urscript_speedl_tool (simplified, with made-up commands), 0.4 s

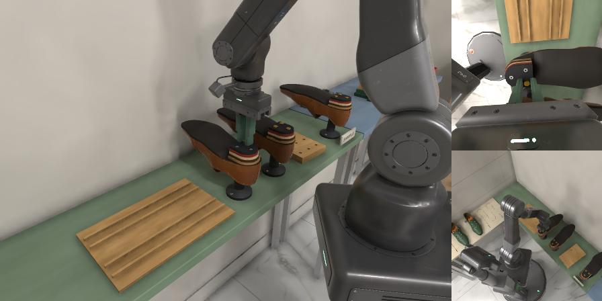R 46 357 671, 0 100 0, -70 0 71, 16. Camera 519, 0 50 86, 100 0 0

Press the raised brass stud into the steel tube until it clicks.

speedl(in_tool([0.000, 0.016, -0.019, 0.00, 0.00, 0.00]), a=5)
rq_move(217)
